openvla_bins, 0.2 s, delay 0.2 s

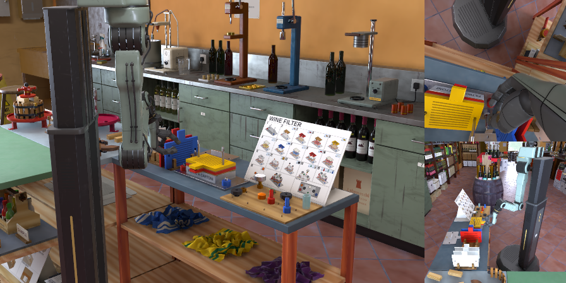R -161 17 2287, 78 30 55, -49 84 23, 17, tips 20 38 149, 30 74 150, 8 74 150, -13 48 78. Base. Camera 763, -1 -96 -27

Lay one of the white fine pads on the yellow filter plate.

113 111 159 130 143 165 37 128 128 128 128 128 128 128 128 128 128 128 129 128 128 128
